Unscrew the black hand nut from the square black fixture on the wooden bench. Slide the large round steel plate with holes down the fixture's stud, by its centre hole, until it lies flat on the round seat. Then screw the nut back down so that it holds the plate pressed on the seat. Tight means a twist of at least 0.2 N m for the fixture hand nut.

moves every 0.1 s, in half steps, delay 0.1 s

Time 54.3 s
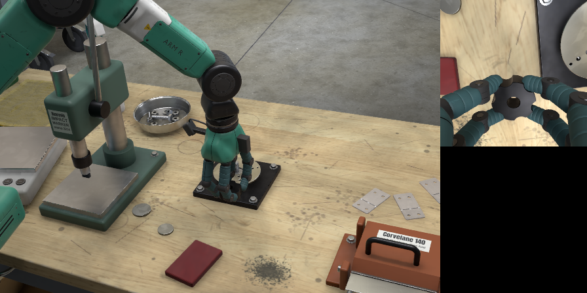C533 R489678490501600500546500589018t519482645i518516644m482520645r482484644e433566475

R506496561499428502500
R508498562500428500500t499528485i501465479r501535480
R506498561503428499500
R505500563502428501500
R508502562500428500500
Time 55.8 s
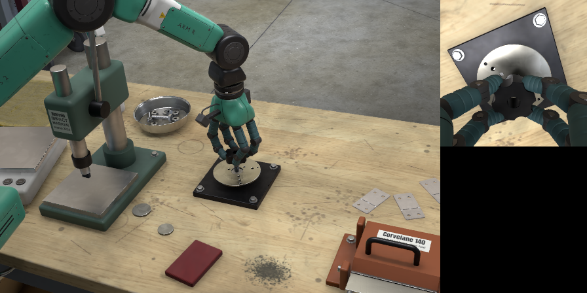C533 R493680520500600500429500571018t520482645i518516644m482520645r482484644e435576492

R499508497i501464479m501459475r501535480
R500506500500504500500t498528485i501464479m501459475r501535480
R500502500500522500500i501464479m501459475r501534481
R502502501500546500500i501465479m501459475r502535480
R502502501500574500500i502465479m501459475r502534481
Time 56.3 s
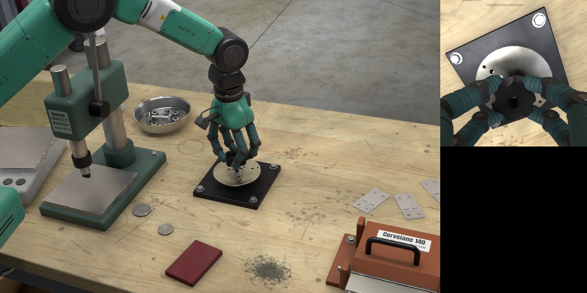C533 R492681519501600500434500575018t519482645i518516644m482520645r482484644e435577492

R502502501500594500500i502465479m502459475r502534481
R503502499502606501500i502464479m502458475r502534481
R503502499502606501500i502464479m502458475r502535481
R503502499500606500500i502464479m502458475r502534481
R501502498500606500500i502464479m502458475r502534481
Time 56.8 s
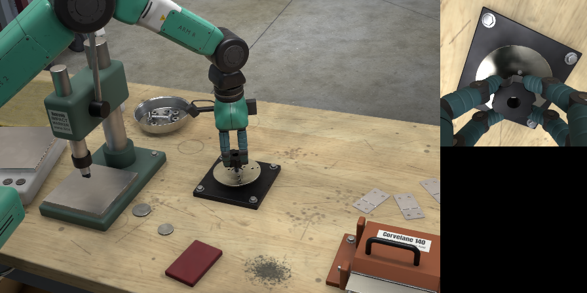C533 R492681519500600500508500600018t519482645i518516644m482520645r482484644e436577492

R501502498500608500500i502465479m502459475r502534481
R501502498502608501500i502465479m502459475r502534481
R501502498502606501500i502465479m502459475r502534481
R501502498500606500500i502464479m502458475r502534481
R501502498500606500500i502464479m502458475r502534481
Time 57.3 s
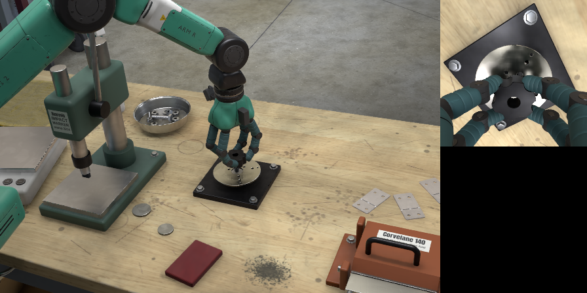C533 R492681520500600500586500552018t519482645i518516644m482520645r482484644e436577492

R501502498500608500500i502464479m502458475r502534481
R501502498500606500500i502465479m502458475r502534481
R501502498500606500500i502465479m502459475r502534481
R501502498500606500500i502465479m502459475r502534481
R501502498500608500500i502465479m502459475r502534481
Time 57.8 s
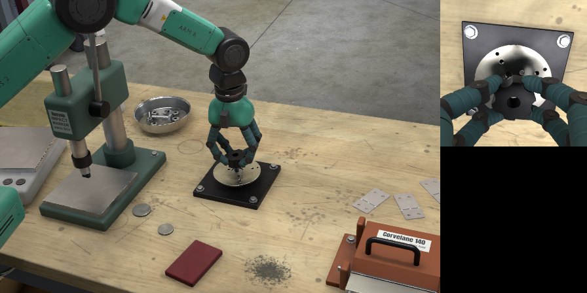C533 R492681520500600500592500461018t519482645i518516644m482520645r482484644e436577492

R499502497500608500500i502465479m502459475r502534481
R499502497501608498500i502465479m502459475r502534481
R498502499500606500500i502465479m502459475r502534481
R498502499500606500500i502465479m502459475r502534481
R500502500500606500500i502465479m502458475r502534481
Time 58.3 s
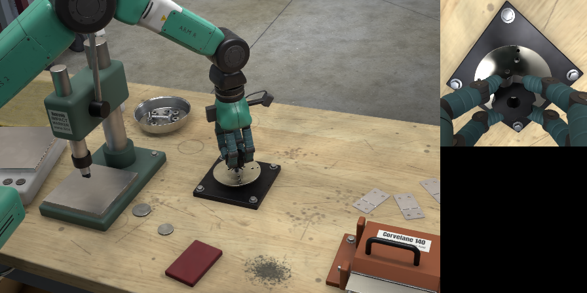C533 R493682519500600500521500402018t519482645i518516644m482520645r482484644e436577492

R500502500500606500500i502465479m502458475r502534481
R500502500500606500500i502465478m502458474r502534481
R500502500498600499500i502465478m502458474r502534481
R500498500498564499500i502465479m502458474r502534481
R500494500500526500500i502465479m502458474r503534481
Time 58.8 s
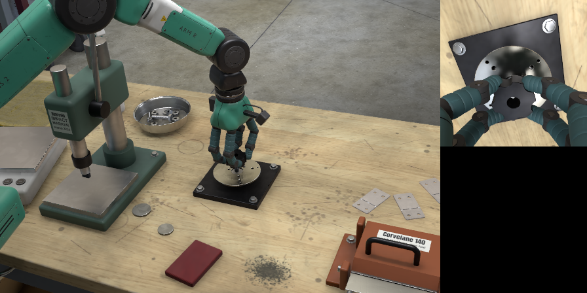C533 R493682519500600500434500425018t519482645i518516644m482520645r482484644e436577492

Ri502464479m502458474r503534481
Ri502464479m502458474r503534481
Ri503465479m502458474r503534481
Ri503465479m502458474r503534481
Ri503465478m503458474r503534481
R500498500t499515494i502480492m502477490r502518493
R500500500t500499500i500499500m500499500r500501500
R500502500t500498500i500502500m500502500r500498500
Rt500496500i500504500m500503500r500496500
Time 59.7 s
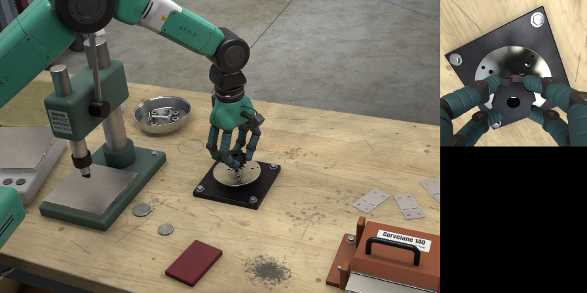C533 R493681519500600500426500433020t519480646i518516645m482521645r482483645e436577492

R500504500t499491500i500511500m500508500r500489500
Rt499489500i500513501m500510500r500486501
Rt499492501i500513502m500510501r500485502
R502500501t500497501i500506501m500503501r500493501
R508498510500496500500t500500501i500501501r500499501
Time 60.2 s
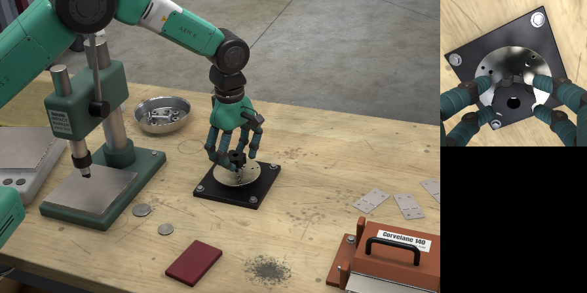C533 R493682519500600500426500433045t519469646i518530646m482531646r482470646e436577492

R508498521500490500500
R478498543500486500500r500502500
R445500553500484500500
R450500518500486500500
R489500462500486500500i500494499
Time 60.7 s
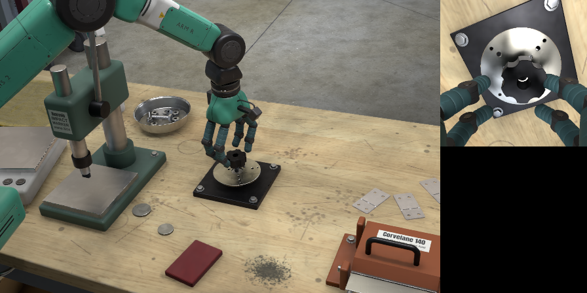C533 R489681526500600500432500426050t519469647i518535647m482531647r482469647e433577496

R539500423500486500500i500498500
R572500425500486500500
R582502460499486502500t500504499i500501500
R571502500500486500500
R511502535500486500500
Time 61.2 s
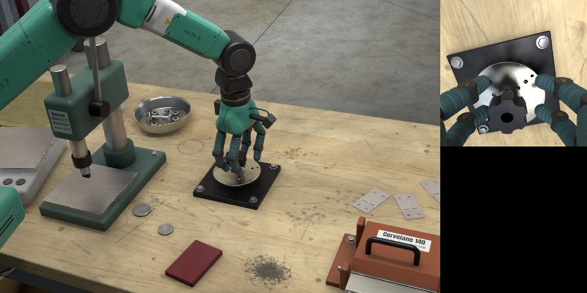C533 R498681515500600500442500418046t518468647i518530647m482531647r482467647e438579489

R444500555500486500500
R402498561500486500500
R404500550501486498500m500494499
R447502502500486500500
R498500451500486500500i500495499m500499500
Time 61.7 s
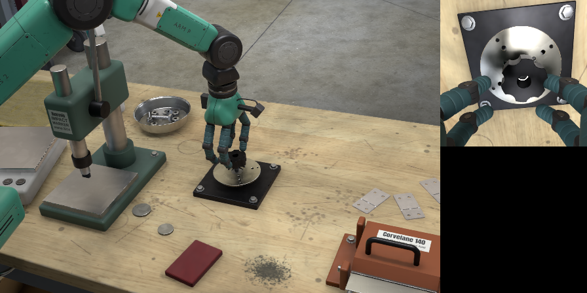C533 R487682526500600500453500412050t518469646i518535647m482532647r482469646e433576495

R552500429500488500500i500498500
R585500445500486500500
R593502484499486502500
R575502519499486502500
R505502544500486500500r500506499
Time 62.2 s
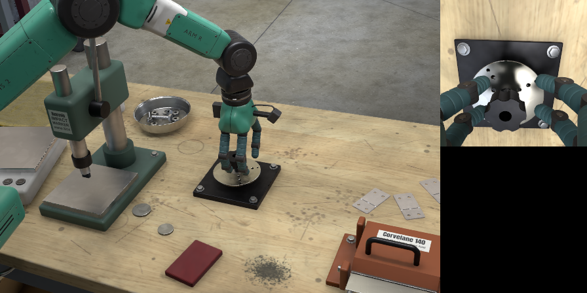C533 R498682516500600500465500406046t518469646i518531647m482531647r482465647e439580489

R434502548501486498500r500502500
R391498537501486498500
R392500521501488498500m500489499
R444502481500488500500
R507500445500486500500i500494499m500499500
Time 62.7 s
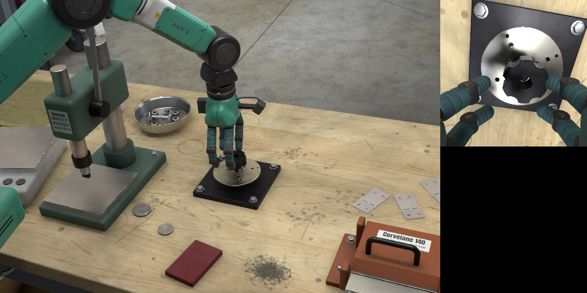C533 R486682524500600500477500403051t518469646i518536647m482532647r482469646e432575495

R566500445499486502500i500498500
R598502472499486502500
R595504511499486502500t500507499
R568502538500488500500t500506499i500487497m500487497r500520497
R495502544500488500500t500516496i500474492m500474492r500532491
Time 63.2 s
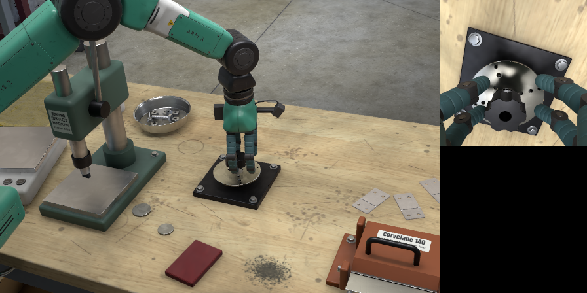C533 R499682517500600500490500400046t518469646i518531647m482531647r482464647e439582490

R425500533499486497500t500499500i500502500m500502500r500499500
R380500514500486500500t500495501m500504500
R375502499501488503500m500495499r500485503
R438504470501488503500i500501500m500497500r500493501
R518500450500486500500r500498500
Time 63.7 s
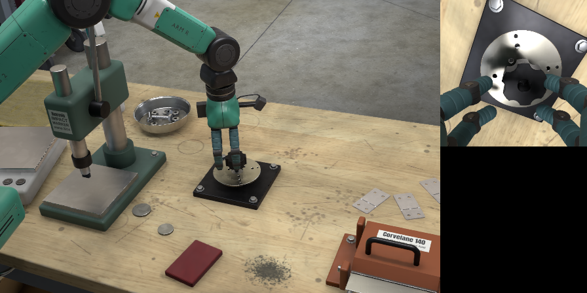C533 R485682522500600500503500400050t518470646i518536647m482532646r482471646e432574494

R580500461500486500500
R601502498500488500500i500499500
R586504536499488502500t501507499
R563502557500488500500r500508500
R530502545500492500500r500507500
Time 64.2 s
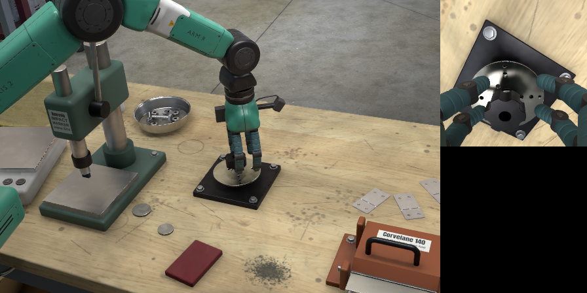C533 R500682519500600500515500401047t518469646i518531647m482531647r482464647e440583491

R508500521r500502500
hold
hold
hold
R454498497500494500500
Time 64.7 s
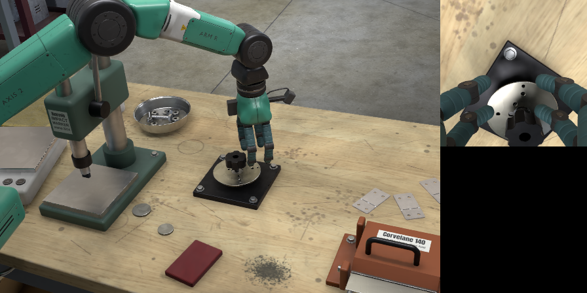C533 R504683525500600500519500402046t519469646i518531647m482531647r482469647e441589494

R409498490500488500500
R383496475500486500500
R393498467500488500500m500489499
R460500455499488502500m500495499
R533500455500486500500i500494499m500499499
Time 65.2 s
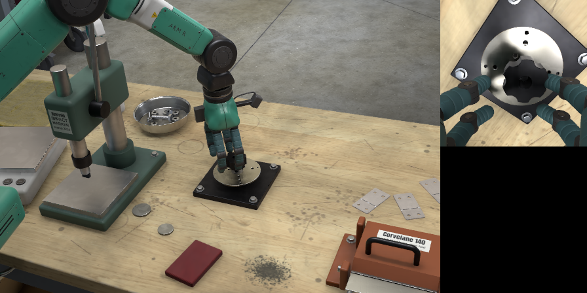C533 R484682520500600500527500404050t519469646i518536647m482532647r482469647e432573493

R586502484502486501500i500498500
R599502523500486500500t500501500m500501500
R579504555499488502500t500508499
R543502570498488499500t500502500
R476502537500486500500r500506499
